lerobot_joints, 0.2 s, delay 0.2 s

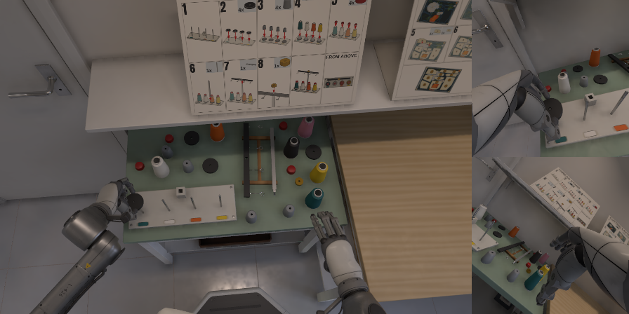R joints -46 26 -26 135 -49 -21 52, 319 -238 948, 55 0 -84, 83 15 54, 104, tips 9 -10 133, 25 112 135, 7 113 135, -11 113 131. L joints -3 46 -32 121 13 -55 67, 491 270 866, 5 -34 -94, -98 -17 1, 30, tips 14 -19 124, 17 -80 124, 7 -48 68, -11 -47 60. Torso joints 849. Base. Camera 151 -5 1884, 41 -3 -91, -8 -100 0
{"right_j1.pos": -46.0, "right_j2.pos": 26.5, "right_j3.pos": -26.1, "right_j4.pos": 134.8, "right_j5.pos": -49.5, "right_j6.pos": -21.4, "right_j7.pos": 52.2, "right_grip.pos": 100, "right_thumb_x.pos": 8.8, "right_thumb_y.pos": -10.0, "right_thumb_z.pos": 133.0, "right_index_x.pos": 24.9, "right_index_y.pos": 112.3, "right_index_z.pos": 134.9, "right_middle_x.pos": 6.5, "right_middle_y.pos": 112.7, "right_middle_z.pos": 135.3, "right_ring_x.pos": -11.4, "right_ring_y.pos": 113.1, "right_ring_z.pos": 131.3, "left_j1.pos": -3.4, "left_j2.pos": 45.5, "left_j3.pos": -32.2, "left_j4.pos": 121.3, "left_j5.pos": 12.8, "left_j6.pos": -54.5, "left_j7.pos": 66.6, "left_grip.pos": 28, "left_thumb_x.pos": 14.2, "left_thumb_y.pos": -18.5, "left_thumb_z.pos": 124.4, "left_index_x.pos": 17.1, "left_index_y.pos": -80.2, "left_index_z.pos": 124.2, "left_middle_x.pos": 7.1, "left_middle_y.pos": -48.2, "left_middle_z.pos": 67.9, "left_ring_x.pos": -10.8, "left_ring_y.pos": -46.9, "left_ring_z.pos": 60.3, "t1.pos": 848.9, "forward.pos": 0.0, "left.pos": 0.0, "turn_left.pos": 0.0}

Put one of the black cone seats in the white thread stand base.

{"right_j1.pos": -46.0, "right_j2.pos": 26.5, "right_j3.pos": -26.1, "right_j4.pos": 134.8, "right_j5.pos": -49.5, "right_j6.pos": -21.4, "right_j7.pos": 52.2, "right_grip.pos": 100, "right_thumb_x.pos": 8.8, "right_thumb_y.pos": -9.9, "right_thumb_z.pos": 133.1, "right_index_x.pos": 24.9, "right_index_y.pos": 112.2, "right_index_z.pos": 134.9, "right_middle_x.pos": 6.5, "right_middle_y.pos": 112.7, "right_middle_z.pos": 135.4, "right_ring_x.pos": -11.4, "right_ring_y.pos": 113.0, "right_ring_z.pos": 131.4, "left_j1.pos": -3.7, "left_j2.pos": 44.9, "left_j3.pos": -32.4, "left_j4.pos": 120.2, "left_j5.pos": 12.3, "left_j6.pos": -53.5, "left_j7.pos": 66.2, "left_grip.pos": 14, "left_thumb_x.pos": 15.2, "left_thumb_y.pos": -31.0, "left_thumb_z.pos": 121.8, "left_index_x.pos": 18.7, "left_index_y.pos": -67.5, "left_index_z.pos": 120.5, "left_middle_x.pos": 7.1, "left_middle_y.pos": -47.5, "left_middle_z.pos": 68.4, "left_ring_x.pos": -10.8, "left_ring_y.pos": -46.3, "left_ring_z.pos": 60.4, "t1.pos": 848.8, "forward.pos": 0.0, "left.pos": 0.0, "turn_left.pos": 0.0}
